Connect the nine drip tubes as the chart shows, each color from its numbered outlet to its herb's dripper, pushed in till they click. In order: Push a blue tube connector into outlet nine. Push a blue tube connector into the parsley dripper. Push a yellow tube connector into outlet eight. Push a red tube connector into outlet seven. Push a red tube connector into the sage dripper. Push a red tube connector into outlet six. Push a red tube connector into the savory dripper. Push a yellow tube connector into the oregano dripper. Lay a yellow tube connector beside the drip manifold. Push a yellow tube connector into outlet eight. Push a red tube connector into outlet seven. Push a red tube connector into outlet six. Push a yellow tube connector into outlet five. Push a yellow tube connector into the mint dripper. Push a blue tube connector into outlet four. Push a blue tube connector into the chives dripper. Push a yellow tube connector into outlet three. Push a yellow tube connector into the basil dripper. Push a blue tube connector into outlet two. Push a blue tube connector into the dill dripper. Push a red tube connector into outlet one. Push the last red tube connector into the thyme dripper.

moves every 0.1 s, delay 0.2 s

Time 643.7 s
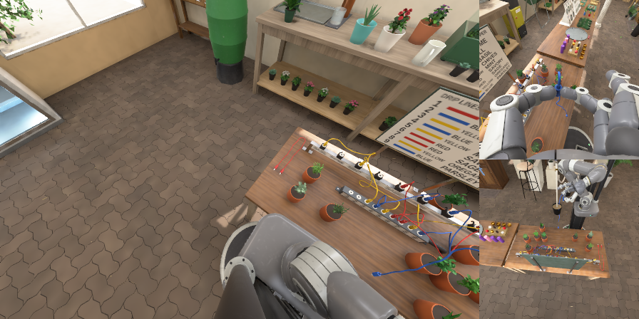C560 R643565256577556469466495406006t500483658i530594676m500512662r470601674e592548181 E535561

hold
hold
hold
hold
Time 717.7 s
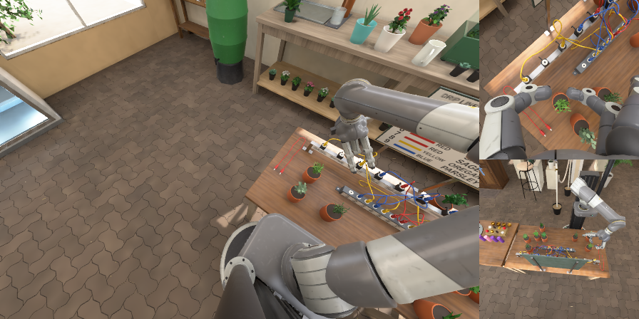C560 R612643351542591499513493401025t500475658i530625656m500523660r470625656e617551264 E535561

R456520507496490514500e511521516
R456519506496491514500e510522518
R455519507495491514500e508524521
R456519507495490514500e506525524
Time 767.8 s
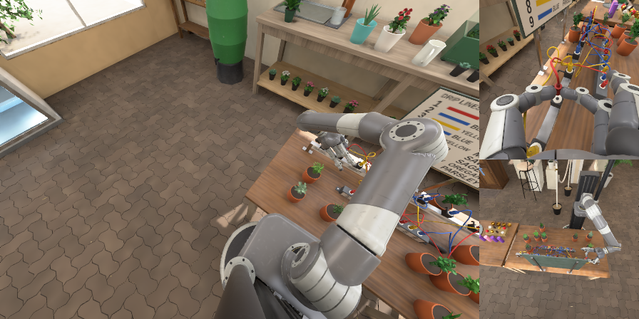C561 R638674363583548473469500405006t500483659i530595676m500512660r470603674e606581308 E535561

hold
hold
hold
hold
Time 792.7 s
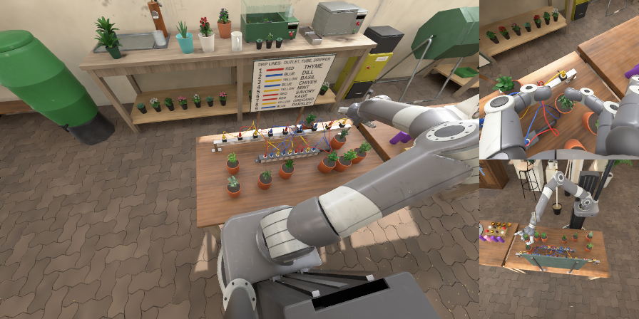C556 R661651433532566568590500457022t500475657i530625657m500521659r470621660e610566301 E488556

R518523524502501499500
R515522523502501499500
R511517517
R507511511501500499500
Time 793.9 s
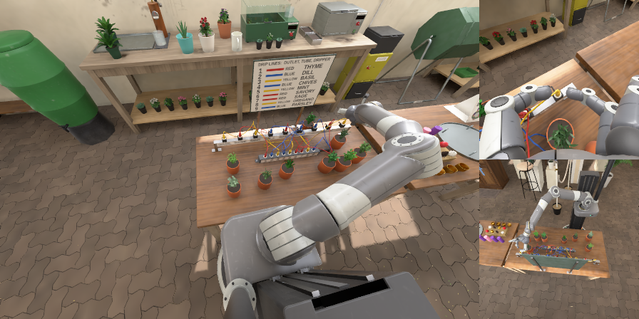C556 R672665448535564569589500455024t500475658i530625657m500522660r470625657e614586314 E488556

R504519509498506501500
R502519504499504500500
R501517500
R499515499
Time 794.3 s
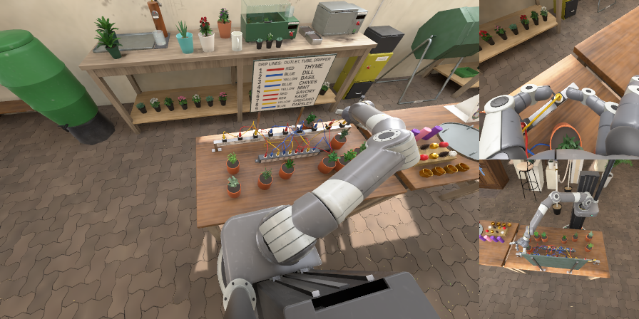C556 R674673452539567563585500447024t500475658i530625657m500522660r470625657e611592322 E488556

R499511499500500500500
R500506499
R499502499
R499501499
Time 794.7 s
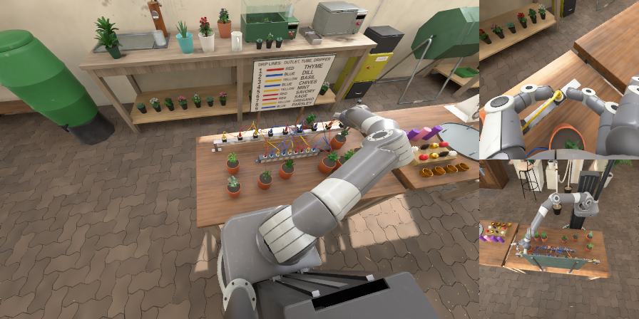C556 R674679452540567563584500446024t500475658i530625657m500522660r470625657e610594325 E488556

hold
hold
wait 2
R500498500
hold
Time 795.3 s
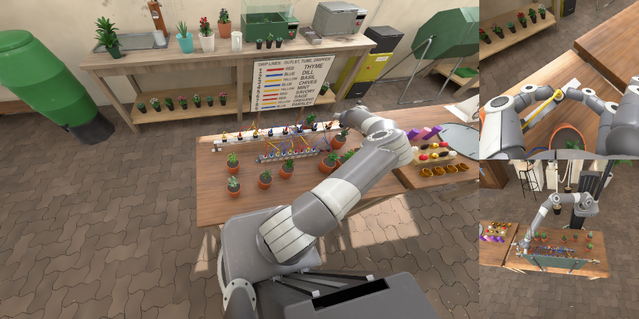C556 R674680452540567563584500446024t500475658i530625657m500522660r470625657e610594325 E488556

hold
R500499500
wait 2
Rt500505500m500496500
Rt500506500m500495500
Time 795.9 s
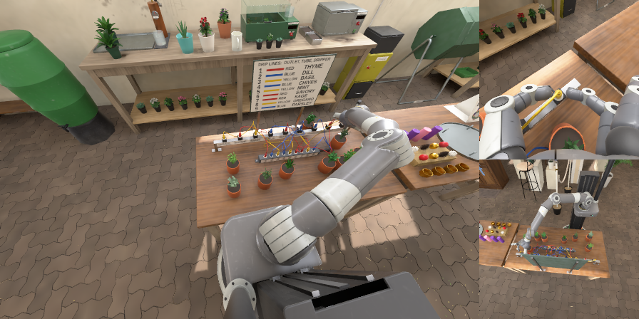C556 R674679452540567563584500446024t500475658i530625657m500522660r470625657e610594325 E488556

hold
Rt500504500m500495500
Rt500503500m500495500
Rt500503500m500495500
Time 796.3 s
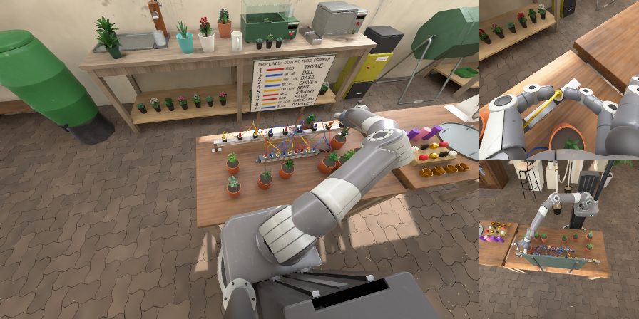C556 R674679452540567563584500446014t500480658i530625657m500518660r470625657e610594325 E488556

Rt500504499m500495500
Rt500504499m500495500
Rt500504500m500501500
Rt500504497i500498502m500492495r500497503
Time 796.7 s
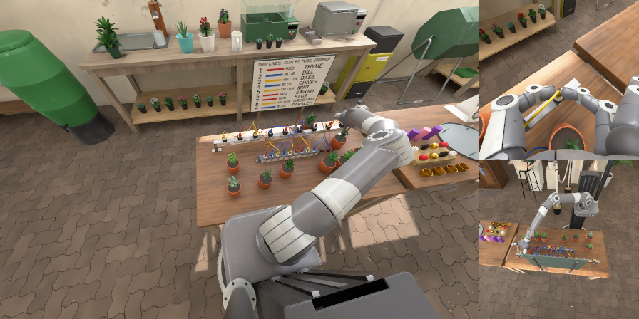C556 R674679452540567563584500446007t500483658i530625657m500513660r470625657e610594325 E488556

Rt500509493i500495505m500483489r500494505
Rt500513490i500491507m500475483r500493506
R500500499i500491507r500492506
Rt500515491i500492506m500475484r500492506
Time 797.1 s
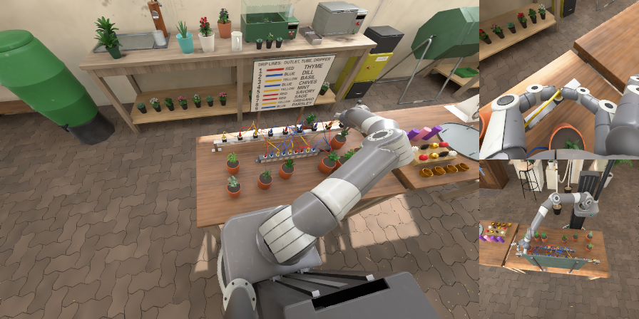C556 R674679452540567563584500446006t500484658i530620661m500513660r470620661e610594325 E488556

Ri500492505r500492506
Ri500492505m500475483r500492505
Rt500516490i500492505m500474483r500492505
Ri500492505r500492505
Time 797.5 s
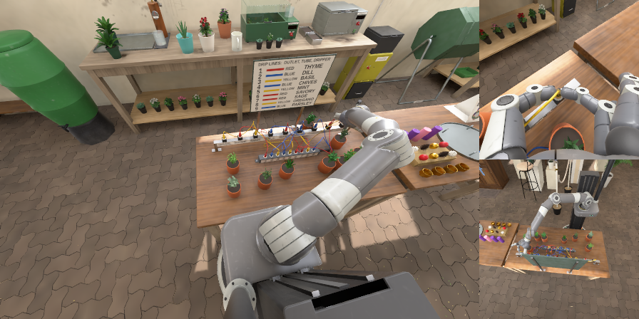C556 R674679451540567563584500446006t500484659i530609668m500513661r470611668e610594325 E488556

R500501500i500492505r500492505
R500502500i500492504r500492504
R500505500
R500507500
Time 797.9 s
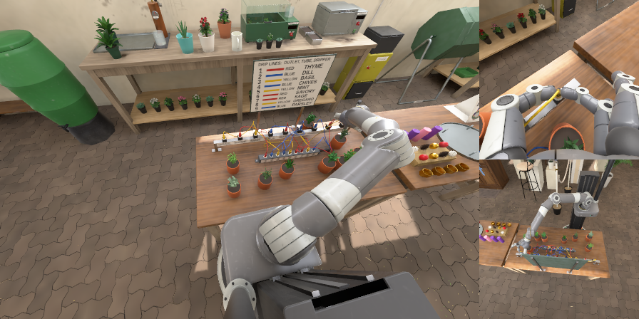C556 R674679451540567563584500446006t500484659i530601673m500512661r470602673e610594325 E488556

R500509500i500497501r500496502
R500509500
hold
hold
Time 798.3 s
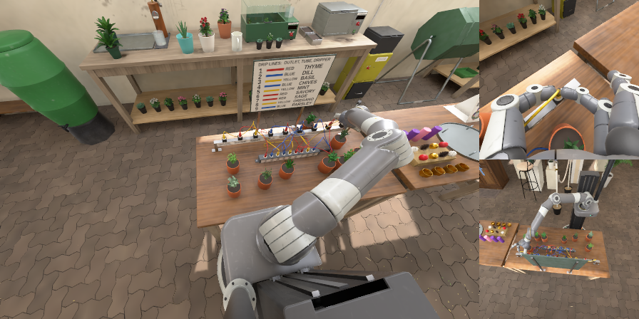C556 R675679452540566563584500446006t500484659i530595676m500513661r470596676e610594325 E488556

R499505500
R499502500
hold
hold
Rt500514491i500503499m500477485r500503498
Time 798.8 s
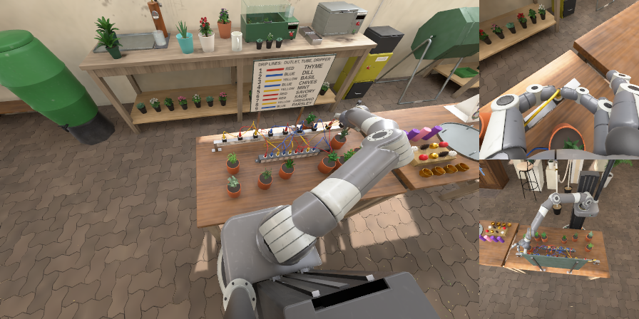C556 R674679452540567563584500446006t500484659i530595676m500512661r470595677e610594325 E488556

Rt500506495i500513493m500489492r500514492
Rt500496499i500522487m500504498r500517491
Rt500491500i500519488m500510499r500522486
Rt500490501i500516489m500512500r500518487
R500499500t500493500i500511491m500509501r500513490
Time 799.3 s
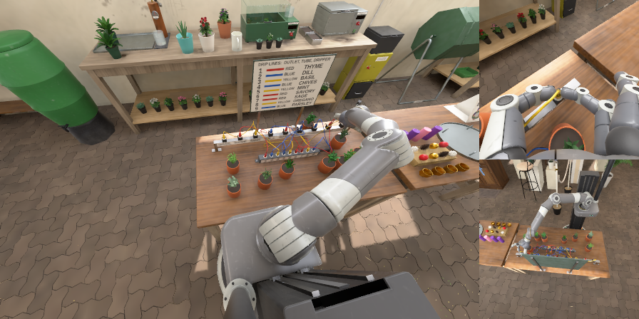C556 R674680451540567563584500446007t500483658i530611668m500513659r470609669e610594325 E488556

Rt500498499m500503500
hold
R500499500m500499500
R500496500t500500501
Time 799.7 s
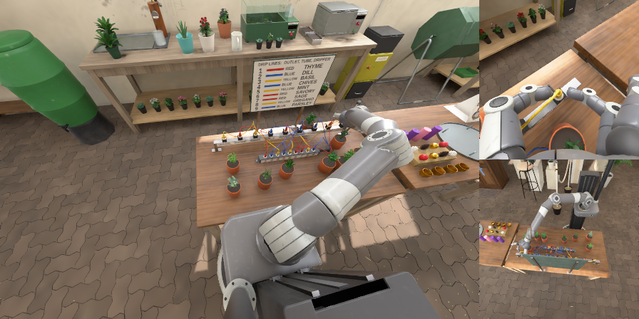C556 R674680451540567563584500446025t500475657i530624657m500523660r470625657e610594325 E488556

R500491500t500500501
R500485500
R499479499
R497474496
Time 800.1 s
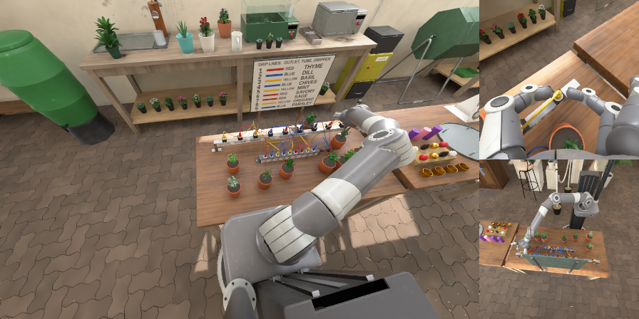C556 R674677451540567563584500446024t500475658i530624657m500523660r470625657e610593325 E488556

R495471492
R493469489
R493474489
R494482492
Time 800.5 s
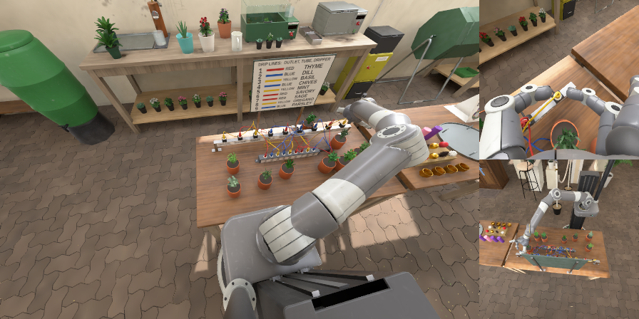C556 R673666449540567563584500446024t500475658i530624657m500523660r470625657e610586321 E488556

R496491495
hold
hold
R500500500
